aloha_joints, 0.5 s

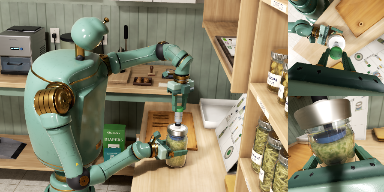R joints 23 5 -56 95 -26 -25 -127, 489 128 79, 75 65 -10, 66 -75 0, 98. L joints 113 31 -91 99 142 -116 64, 481 123 273, -1 -1 -100, 68 74 -1, 39. Torso joints 304. Base. Camera 710 -1368 901, -23 90 -36, 96 26 3
[1.965, 0.549, -1.580, 1.723, 2.477, -2.018, 1.111, 0.36, 0.403, 0.089, -0.971, 1.657, -0.455, -0.432, -2.214, 0.89, 0.304, 0.000, 0.000, 0.000]

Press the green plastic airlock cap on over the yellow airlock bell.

[1.945, 0.553, -1.581, 1.730, 2.453, -2.005, 1.106, 0.27, 0.406, 0.089, -0.973, 1.657, -0.449, -0.437, -2.215, 0.80, 0.304, 0.000, 0.000, 0.000]
